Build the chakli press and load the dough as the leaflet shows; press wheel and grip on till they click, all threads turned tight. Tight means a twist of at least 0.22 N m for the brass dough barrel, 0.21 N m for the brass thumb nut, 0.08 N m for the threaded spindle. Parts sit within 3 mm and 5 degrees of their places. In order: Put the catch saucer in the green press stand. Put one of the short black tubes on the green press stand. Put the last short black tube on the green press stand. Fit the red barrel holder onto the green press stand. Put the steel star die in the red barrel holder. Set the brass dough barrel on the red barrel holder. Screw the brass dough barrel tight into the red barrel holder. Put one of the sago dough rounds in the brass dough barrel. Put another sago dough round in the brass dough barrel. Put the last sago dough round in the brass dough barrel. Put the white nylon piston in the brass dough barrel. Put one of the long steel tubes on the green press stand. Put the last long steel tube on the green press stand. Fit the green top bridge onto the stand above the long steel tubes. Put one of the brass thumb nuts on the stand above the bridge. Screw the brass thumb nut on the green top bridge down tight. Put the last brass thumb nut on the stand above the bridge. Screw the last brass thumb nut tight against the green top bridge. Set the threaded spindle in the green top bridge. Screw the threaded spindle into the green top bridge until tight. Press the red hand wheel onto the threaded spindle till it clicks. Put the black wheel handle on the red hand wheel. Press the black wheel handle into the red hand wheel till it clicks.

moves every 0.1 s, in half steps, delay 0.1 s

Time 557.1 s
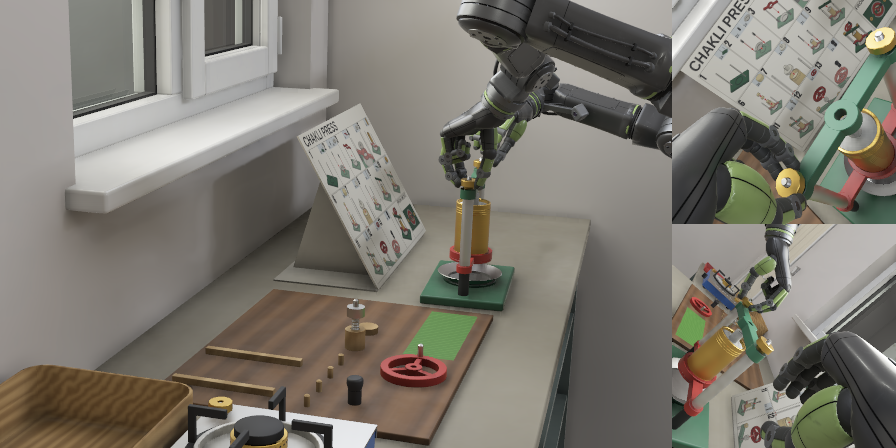C514 R576590752456580460463443426030t515525624i521569625m504570625r488570622l472572609e668578758 L556588684500600499570499429018t516472624i524439625m505439625r490460559l479460553e552512598

L500498500500576500500l500499499
L502498500500570500500r499499499l500499499e502504479
L500498502500564500500e495520487
L500498502500562500500t499477492i498512496m501510496r500498499e487552488
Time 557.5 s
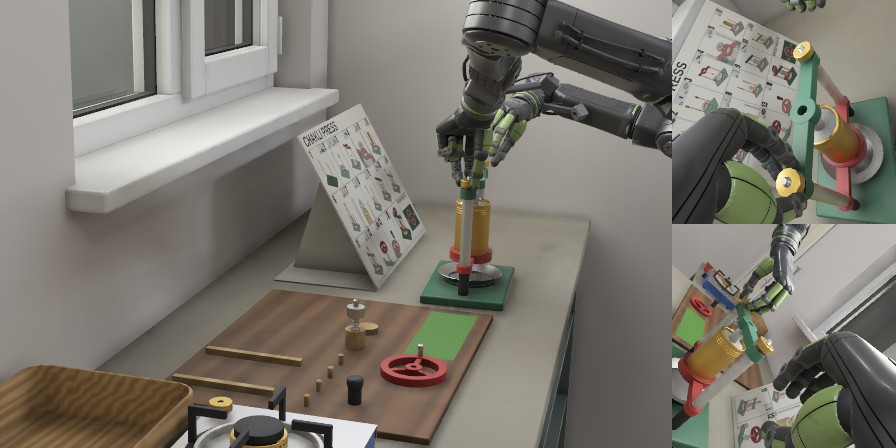C514 R576590752456580460463443426030t515525624i521569625m504570625r488570622l472572609e668578758 L557588684499600499521499402018t516471624i524438625m505439625r490459556l478458551e553515589

L502498502500562500500t499473490i498513495m501511495e483574495
L502498502500552498500
L504498499500538498500t498473490e491538506
L504498499500530498500t497474490
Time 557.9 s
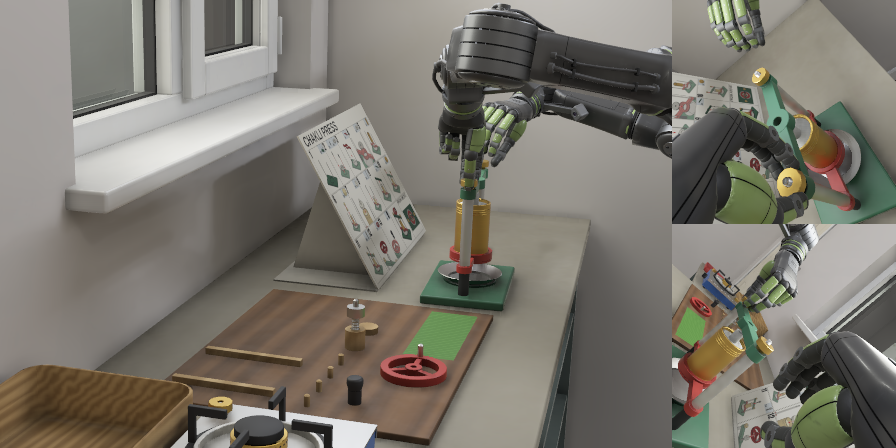C514 R576590752456580460463443426030t515525624i521569625m504570625r488570622l472572609e668578758 L556588685499600499478499402018t518472624i524438625m506439625r490457556l478458551e550526588

L502498500500494500500e501494504
hold
hold
hold
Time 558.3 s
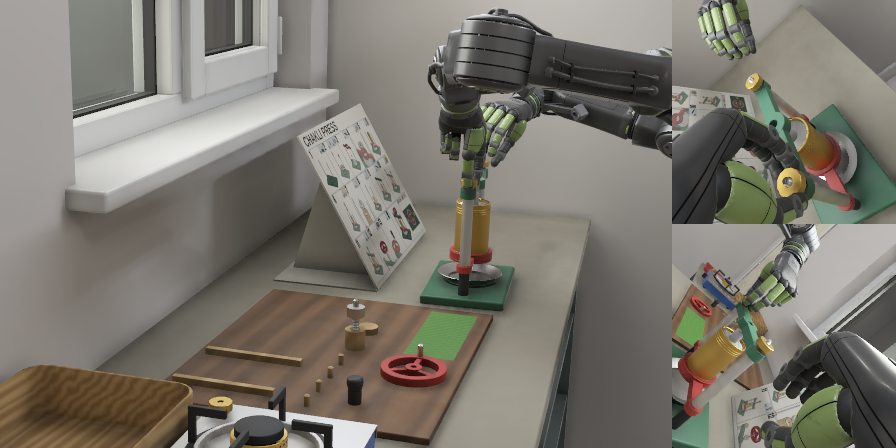C514 R576590752456580460463443426030t515525624i521569625m504570625r488570622l472572609e668578758 L557588685499600500475499403018t517472624i524438625m507439625r490457556l478458551e550527588

hold
L502498500t498469488i497515495m499513494
L504498499500502500500t499462482i496519492m499517491
Lt500461481i496520492
L502498500500502500500t500460481
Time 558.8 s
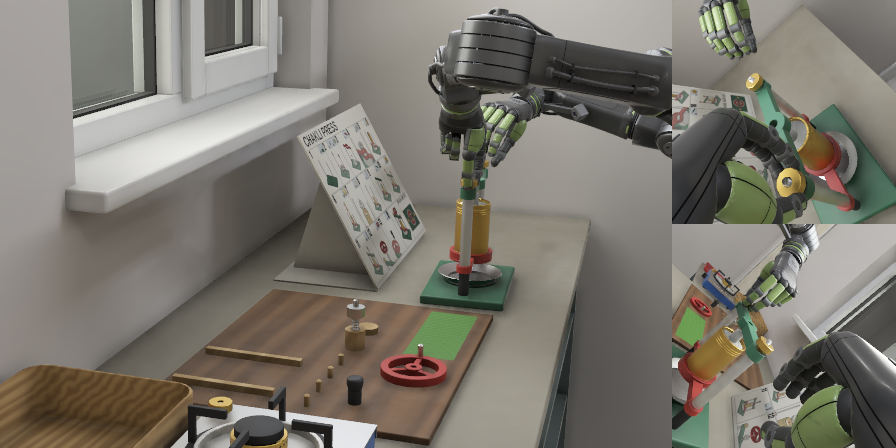C514 R576590752456580460463443426030t515525624i521569625m504570625r488570622l472572609e668578758 L557588685499600500474499403018t516471624i524438625m507439625r490457556l478458551e550527588

hold
L504498499500504500500m497517491
L504498499500514500500
L504498499500524500500
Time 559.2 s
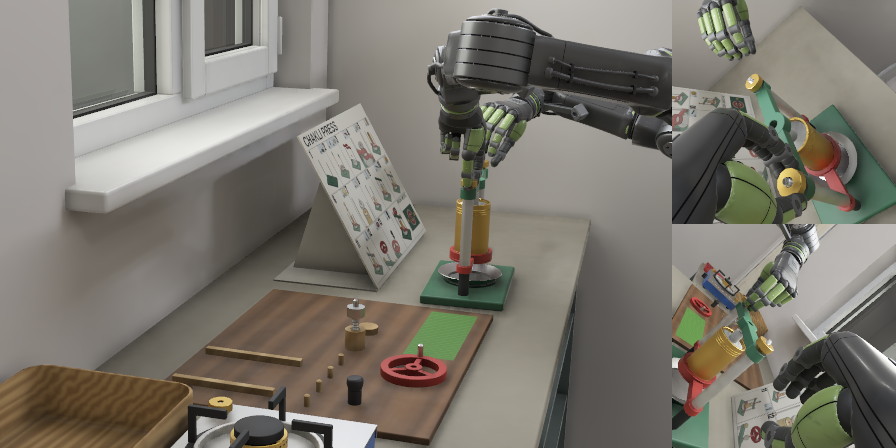C514 R576590752456580460463443426030t515525624i521569625m504570625r488570622l472572609e668578758 L557588685499600500473499404018t516472624i523438625m507439625r490457556l478458551e550527588

L502496502500526500500
L502496502500528500500
L502498502500528502500
L502498502500528502500
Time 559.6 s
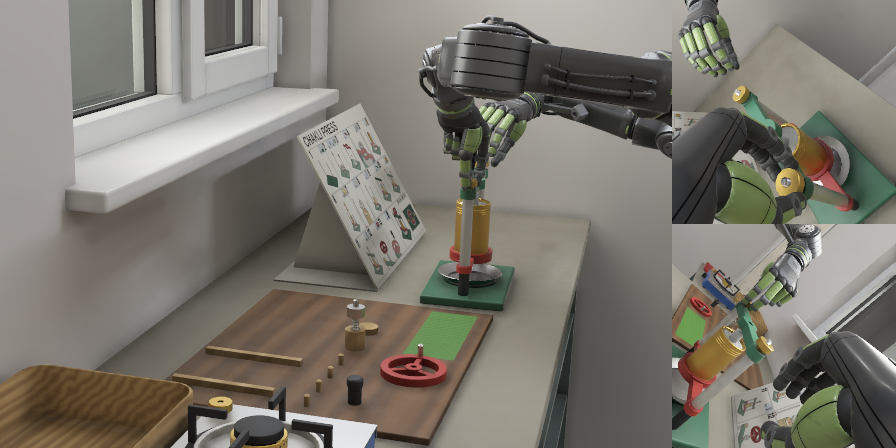C514 R576590752456580460463443426030t515525624i521569625m504570625r488570622l472572609e668578758 L557588684499600500456499410017t516471624i523438625m504440625r490457556l478458551e549530590

L502496502500528500500
L504496501500528500500t498461481i498521491m501517491
L504498501500528500500
L504498499500528500500e497504523
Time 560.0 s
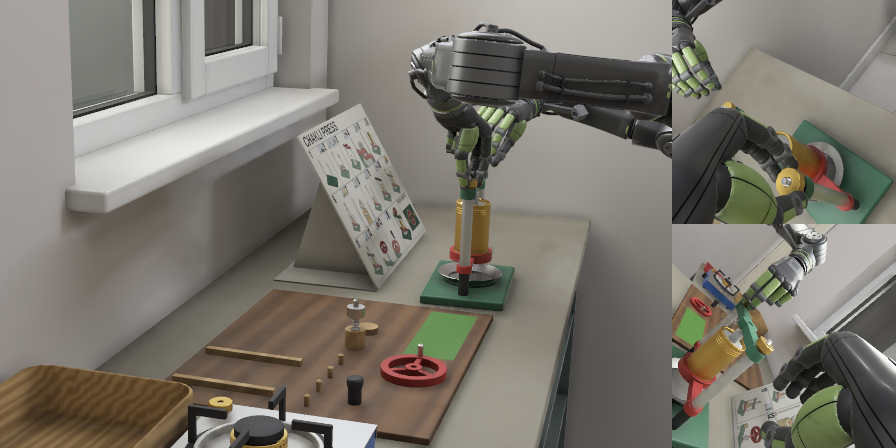C514 R576590752456580460463443426030t515525624i521569625m504570625r488570622l472572609e668578758 L557588684499600500440499420017t517471624i523438625m504440624r490457556l478458551e548532593

L504496499500528500500
L504496501500528500500t496462482i496519492
L504496501500522500500
L504496501500514500500
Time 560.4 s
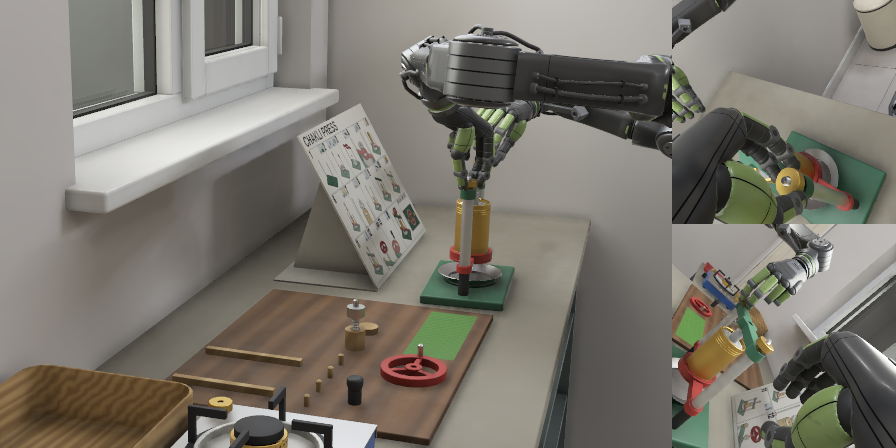C514 R576590752456580460463443426030t515525624i521569625m504570625r488570622l472572609e668578758 L557588684499600500424500435016t517470624i525439625m504440624r490457556l478458551e547534598

L504496501500512502500
L504496501500510502500
L504496501500510500500
L504496501500510500500t495462481
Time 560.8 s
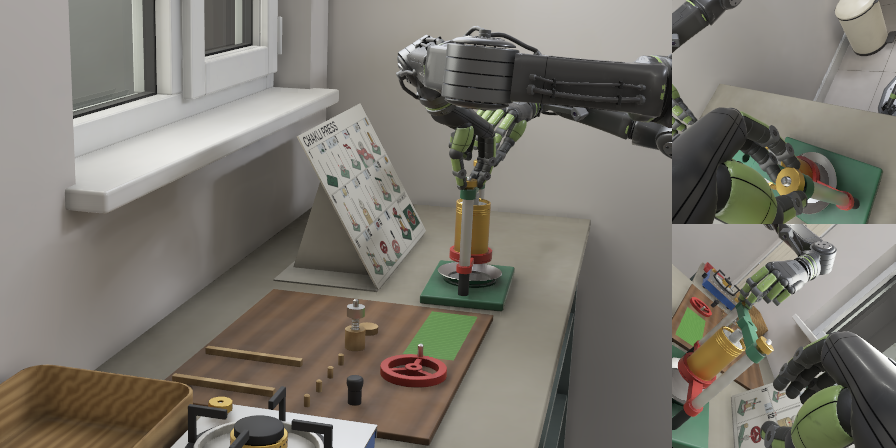C514 R576590752456580460463443426030t515525624i521569625m504570625r488570622l472572609e668578758 L557588684499600500420499441016t517470624i525439625m504440624r490457556l478458551e547534599

L504496501500512500500
L504496501500512500500
L504496501500510500500
L506496501500510500500t494462482i496520492m502517491
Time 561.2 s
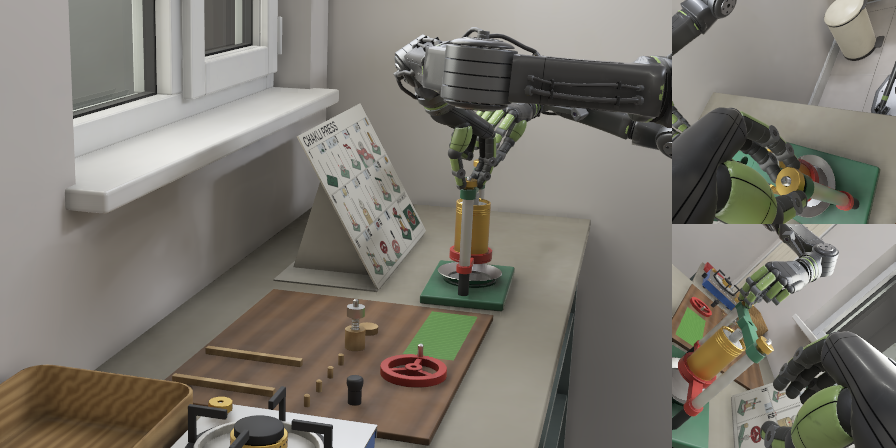C514 R576590752456580460463443426030t515525624i521569625m504570625r488570622l472572609e668578758 L557588684499600500416499446016t517470624i525439625m504440624r490457556l478458551e547534601

L506496501500512500500
L506496499500512500500
L505498497500512500500t493461481i495519492m498517492
L502498500500510500500i496517493m496516493e500494512
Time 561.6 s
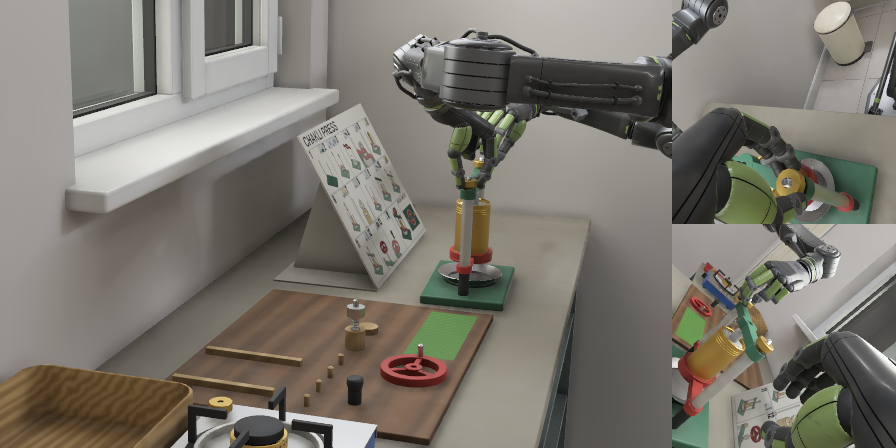C514 R576590752456580460463443426030t515525624i521569625m504570625r488570622l472572609e668578758 L557588684499600501413500452017t516472624i525441625m510438625r490457556l478458551e547535602

L502498502500510500500
L502498502500510502500
L502498502500512502500t495461481i496516493m497518492
L502498502500510500500
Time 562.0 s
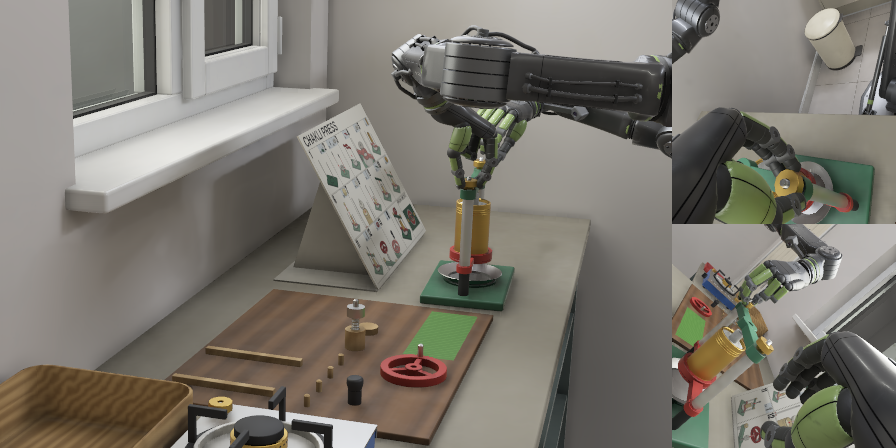C514 R576590752456580460463443426030t515525624i521569625m504570625r488570622l472572609e668578758 L557588684499600501410500457017t516471624i525441625m508438625r490457556l478458551e547534604

L503498504500506500500
L501498504m499519490
hold
hold
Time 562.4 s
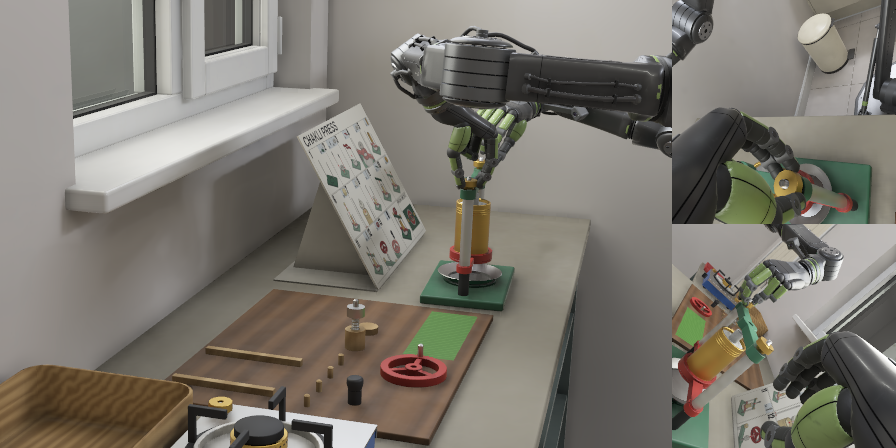C514 R576590752456580460463443426030t515525624i521569625m504570625r488570622l472572609e668578758 L557588684499600501408500461017t515471624i523440625m504438625r490457556l478458551e547534605

L502498502500500500500m502521489
hold
Lm501520490
Lm496517493
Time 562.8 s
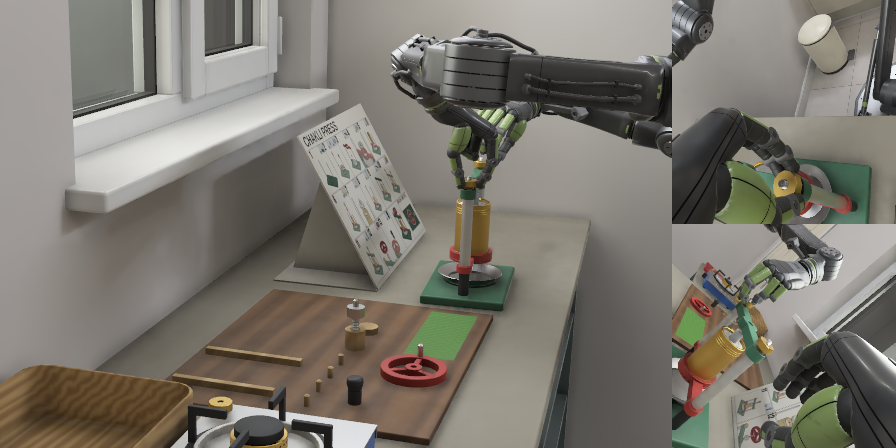C514 R576590752456580460463443426030t515525624i521569625m504570625r488570622l472572609e668578758 L557588684500600500408500461017t515471624i523441624m510438625r490457556l478458551e547534604

hold
L502498500500500500500
Lt497461481m496518491
hold
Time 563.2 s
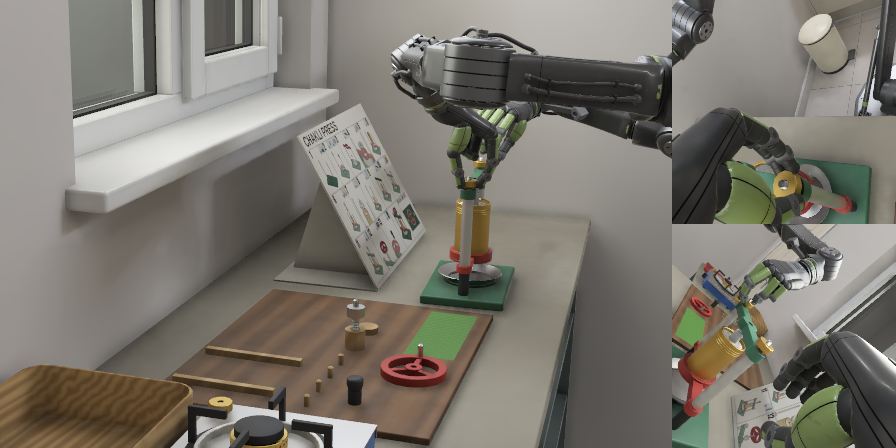C514 R576590752456580460463443426030t515525624i521569625m504570625r488570622l472572609e668578758 L557588683500600500408500460017t514471624i523441624m509437626r490457556l478458551e547534604

hold
Li498515494m498520490
Lt498477492i499508497m499512495
L501498506500502502500t500498500i500501500m500501500
L500496508500500502500t500502500i499497500m501498500
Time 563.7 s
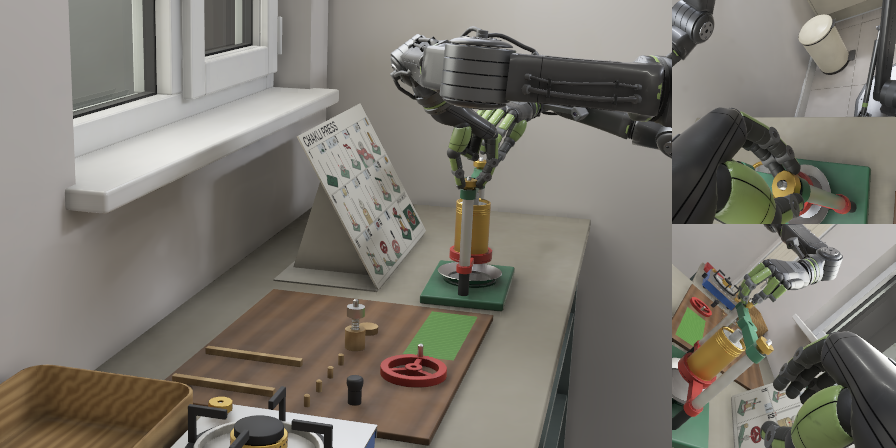C514 R576590752456580460463443426030t515525624i521569625m504570625r488570622l472572609e668578758 L557588683500600500408500460017t514471624i524442624m506437625r490457556l478458551e547534604

L500496508500498502500t499503500i499496500m501496500
L499498506500482502500t498506499i500492500m500493500r500501502l500501501
L501498504500448502500t499504500i500491501r500502504l500502504
L500498500500422500500t500502500i500492501m499497500r500503505l501503504e505484436
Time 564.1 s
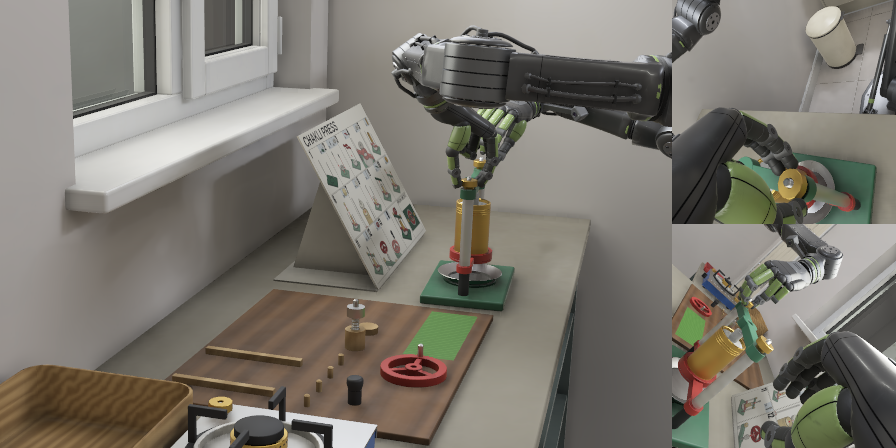C514 R576590753456580460463443426030t515525624i521569625m504570625r488570622l472572609e668578758 L557588685499600500413499451029t514477624i523435625m507432626r490458557l478459551e547534604

L501496496502412500500t501499500i500497500r500501506l501501505
L502496498502414500500t501498500r500501504
L502498500502418500500i500501500r500500504l500500503e512462461
L500498500502424500500
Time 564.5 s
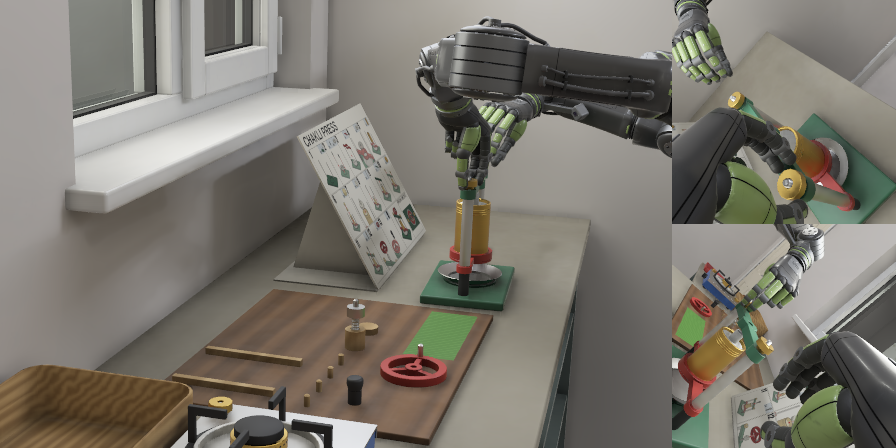C514 R576590752456580460463443426030t515525624i521569625m504570625r488570622l472572609e668578758 L557588685498600499466499406032t515477624i523430625m506430626r490460564l479461557e549527589

L500496500502428500500t500499500r500500502l500500502e512452489
L500496500500432500500
L502498500500446500500
L502498500500472500500
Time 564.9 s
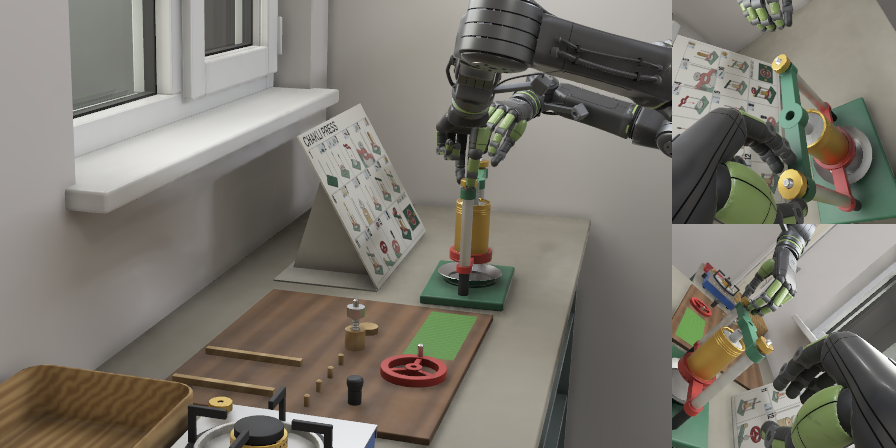C514 R576590752456580460463443426030t515525624i521569625m504570625r488570622l472572609e668578758 L556588685499600499509499400031t515476624i523430625m506430626r490460565l478461559e551520588

hold
L500498500500498500500
hold
hold
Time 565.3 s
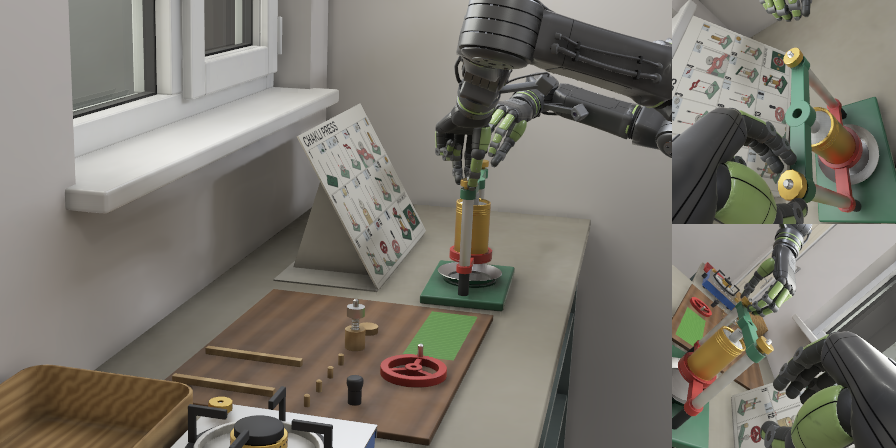C514 R576590752456580460463443426030t515525624i521569625m504570625r488570622l472572609e668578758 L556588685499600499517499401031t515476624i523430625m506430626r490460565l478461559e551519588

L502498498500502500500i500505500m500506500
hold
L502498498500502500500i500505500m500506500
Li500505500m500506500
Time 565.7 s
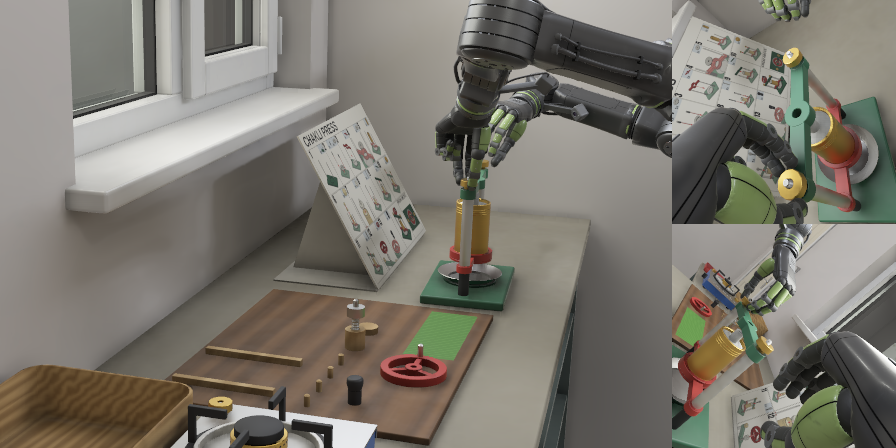C514 R576590752456580460463443426030t515525624i521569625m504570625r488570622l472572609e668578758 L556588685499600499516499401027t515476624i523434625m506435626r490460566l478461559e551519588

L504498497500502500500i500505500m500506500
Li500505500m500506500
L502500500500502500500t501492499i500504499m500504498
L502500498500502500500t502475492i498512495m499512493r500500498l501500498
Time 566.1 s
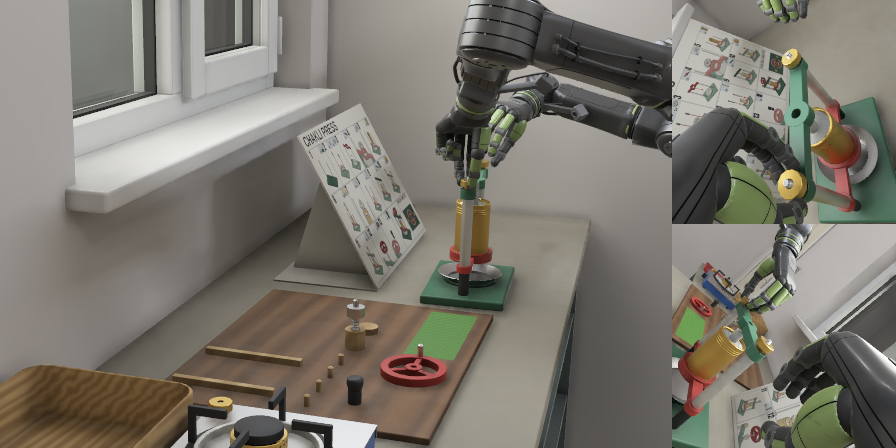C514 R576590753456580460463443426030t515525624i521569625m504570625r488570622l472572609e668578758 L556588685499600499514499401022t515476624i524438626m506440626r490460566l478461559e552519588

L504498497500502500500t505460483i497519491m499518489r500500497
L504498497500502500500t506457479i496521490m499520488l501500497
L504498499500504500500i496523490m498521488r500500497
L506496499500506500500t506458480m497521489r500500497l500500498
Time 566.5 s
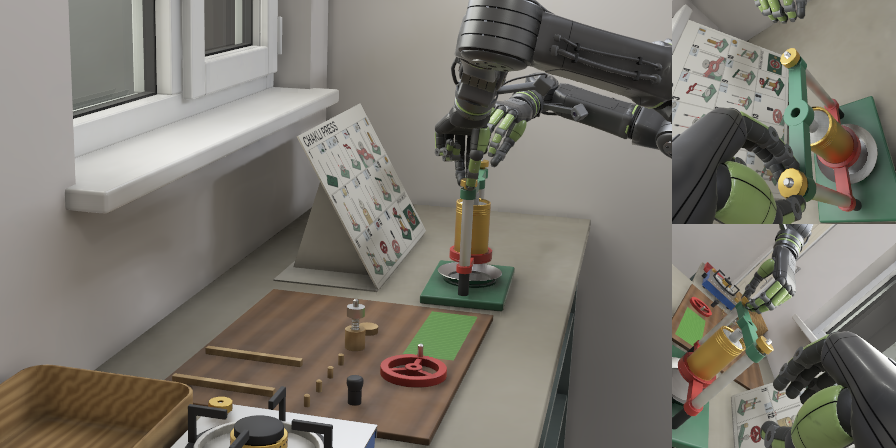C514 R576590752456580460463443426030t515525624i521569625m504570625r488570622l472572609e668578758 L556588685499600499513499401017t514472624i522439625m506441625r491460563l479461557e551519588

L502496500500512500500l500500498
L502498500500520500500r500500497l500500498
L502498498500526500500
L504498497500528500500t505458479m499520489r500499497l500499498
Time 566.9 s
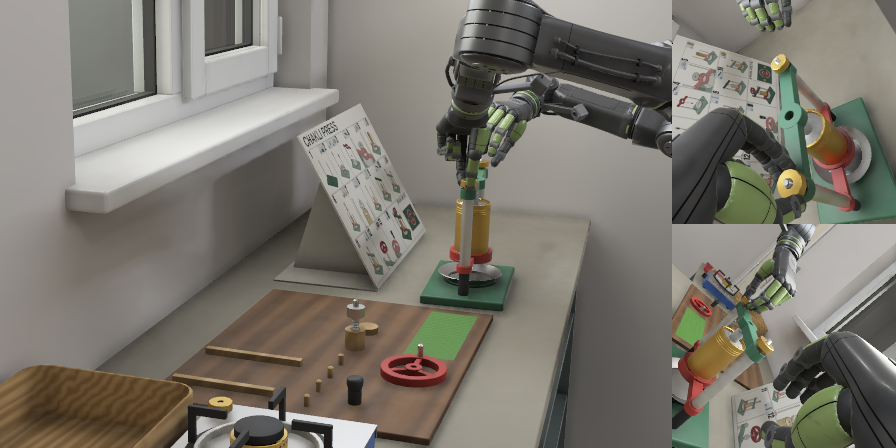C514 R576590752456580460463443426030t515525624i521569625m504570625r488570622l472572609e668578758 L556588685499600499501499400017t516473624i519439625m506442625r491460559l479460554e551520588

L504498497500528500500
L506498499500528500500
L506498499500528500500t500458480i501525489m499518490r499499499l500499498
L508498498500528500500
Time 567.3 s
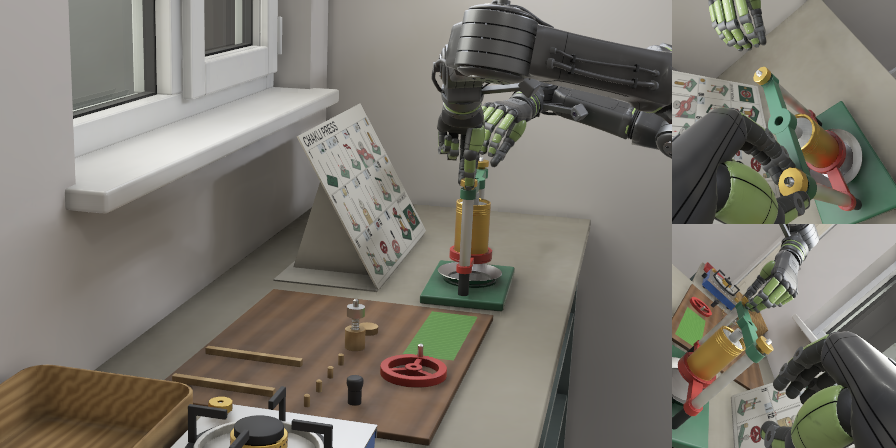C514 R575590752456580460463443426030t515525624i521569625m504570625r488570622l472572609e668578758 L556588685499600499480499402016t520472624i519438625m506443624r491459557l479459552e550524588

L507498496500530500500t497459479i501526488r499499499
L507498496500530500500
L509498496500528500500t493459479m499516491r500498499
L511498496498528500500t491459479i496525489m498514492
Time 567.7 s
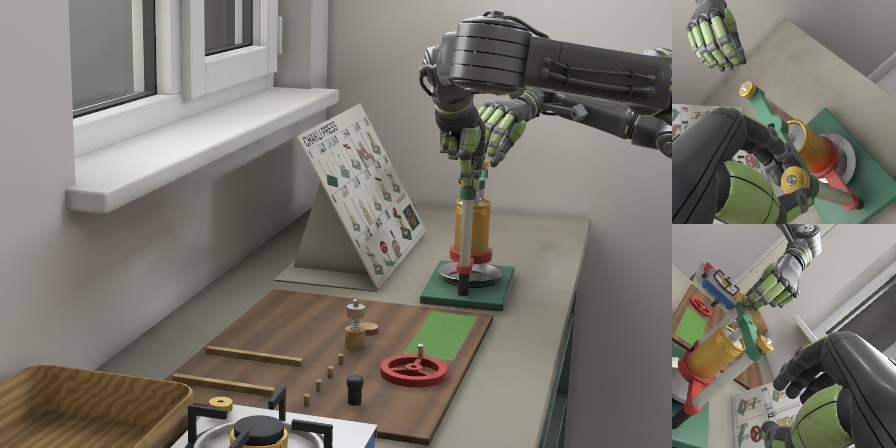C514 R575590753456580460463443426030t515525624i521569625m504570625r488570622l472572609e668578758 L556588685498600500461500408015t524471624i525438625m507445624r490458556l478459551e549527589

L509496496500522500500t490460480i494522491
L504496501500516500500i492520491m504515491
L505496505500512500500t500463480i491517492m505518489
L504498507500510500500t501464481i493522491
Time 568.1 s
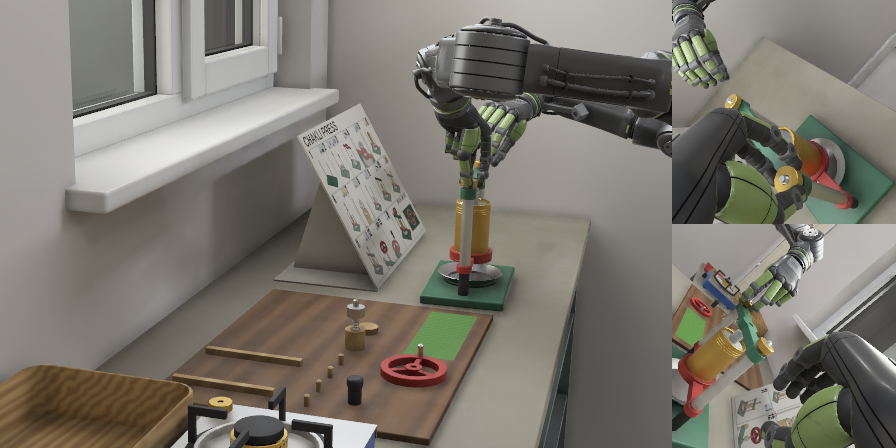C514 R576590752456580460463443426030t515525624i521569625m504570625r488570622l472572609e668578758 L557588684499600500448500414012t520466623i527438626m501441625r490457556l478459551e549530590

L507498505498510500500
L509496504498512502500
L509496502498518500500t495464481i495526489m502516491e498498519
L508496500500524500500
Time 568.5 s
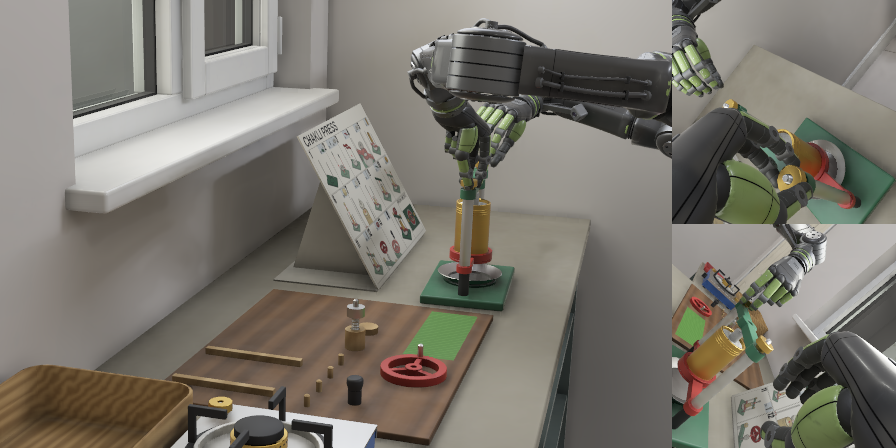C514 R575590752456580460463443426030t515525624i521569625m504570625r488570622l472572609e668578758 L556588684498600501441499419011t526467623i525436626m503445624r490457556l478459551e548531592

L512496500498528500500
L515496493498530500500t488462481i487522491m497512493
L514494491498524500500
L513494491500516500500
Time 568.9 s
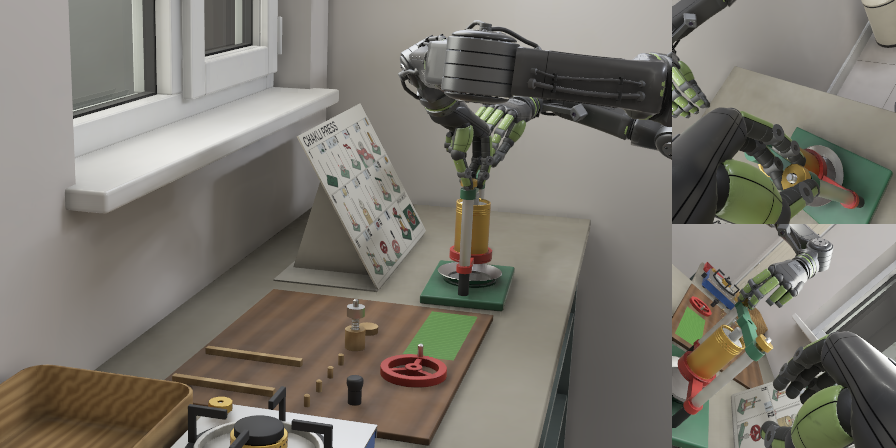C514 R575590753456580460463443427030t515525624i521569625m504570625r488570622l472572609e668578758 L556589685498600501427500431009t532467622i528437626m505449623r490457556l478459551e548532596

L511496496500512500500t487463480i494526488m501508494
L511496496498510500500
L512496498498510500500t486465481i496528487m502509494
L512496498498512500500
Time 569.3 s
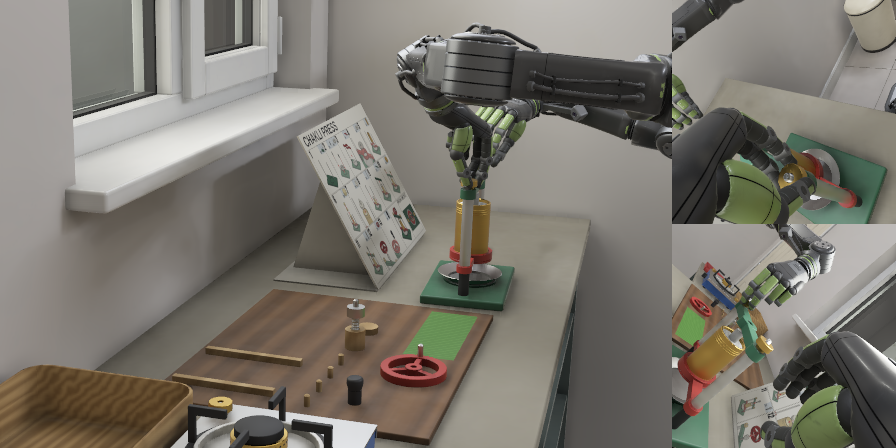C514 R575590752456580460463443426030t515525624i521569625m504570625r488570622l472572609e668578758 L556588685499600501422500437008t530465622i522435626m503448623r490457556l478459551e548532598

L513496495498518500500t484465481
L513496495498524500500i494526489
L504498499500500500500
Lt483465481i491522492
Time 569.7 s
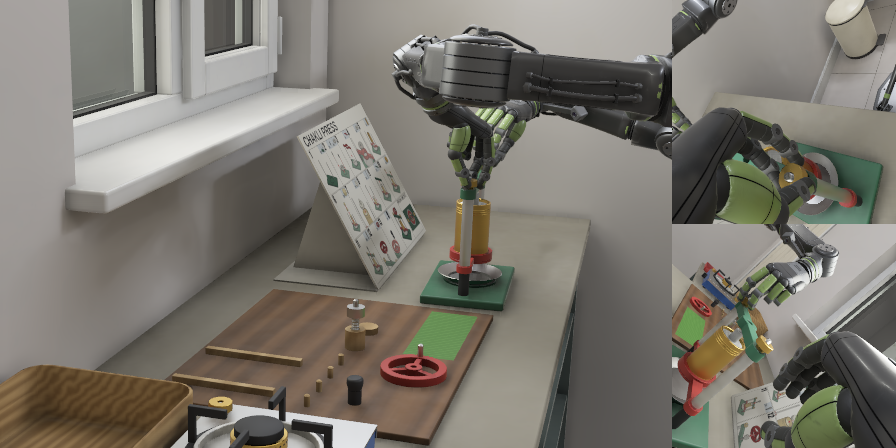C514 R575590753456580460463443426030t515525624i521569625m504570625r488570622l472572609e668578758 L556589685499600501416500445006t530465622i532439625m504448623r490457556l478459551e547533600

L506496499i488516494
hold
Lt483467481i490523490m502512493
L502498502500500500500t483468482i491526489
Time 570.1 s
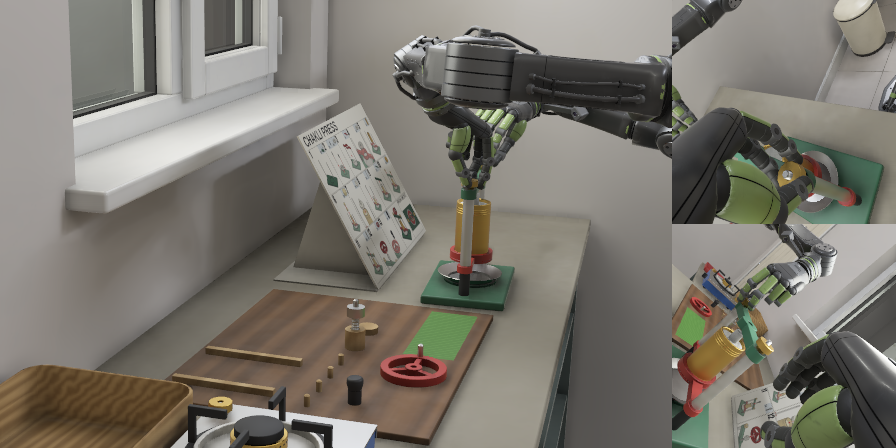C514 R576590752456580460463443426030t515525624i521569625m504570625r488570622l472572609e668578758 L555588684499600502419500441008t529463622i529434626m503446624r490457556l478459551e547534599

hold
Li492530488m500512494
Lt481466481i495530487m498510495
hold
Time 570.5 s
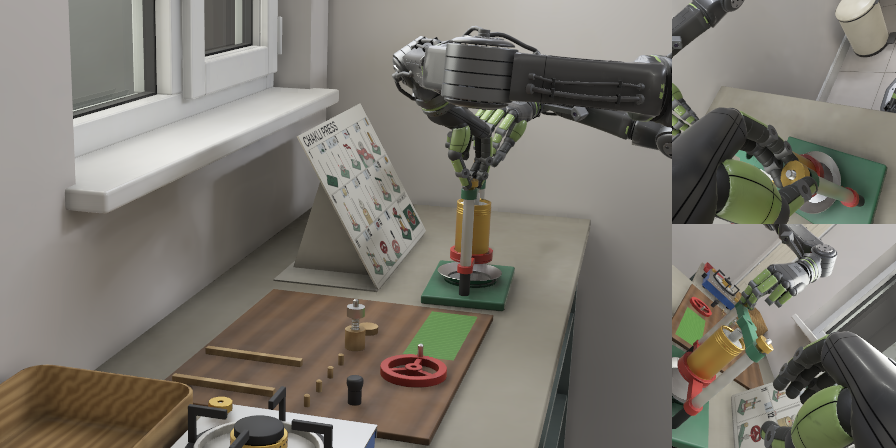C514 R576590753456580460463443426030t515525624i521569625m504570625r488570622l472572609e668578758 L556589685499600502419501441010t532465622i524434626m507447623r490457556l478459551e547534599

Li495528488
Li491522491
Lt483466481i490520493m501511494
L502498500500500500500t483467482i491524491
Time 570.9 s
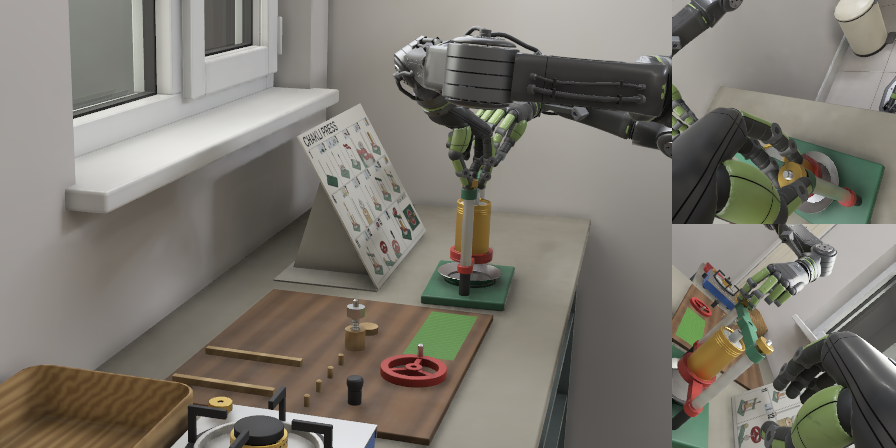C514 R576590752456580460463443426030t515525624i521569625m504570625r488570622l472572609e668578758 L556588684499600502419500441008t529463622i529434626m503446624r490457556l478459551e547534599

hold
Lt484469482i492526490m502513493
Li492528489
Lt486470484i492526490
